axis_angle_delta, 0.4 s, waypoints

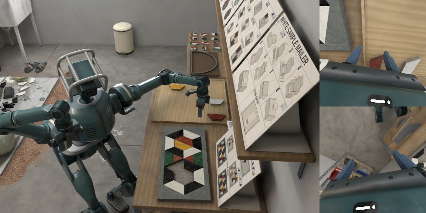R 320 -266 1161, 0 0 -100, 0 100 0, 110. L 359 550 913, 0 0 -100, -51 86 0, 63. Base. Camera 1298 -648 2130, -58 53 -61, 69 72 -3

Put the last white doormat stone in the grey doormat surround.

right position: 0.0 0.0 0.0
left position: -3.2 15.7 -0.9; rotation: 0.09 0.06 0.99 6.9
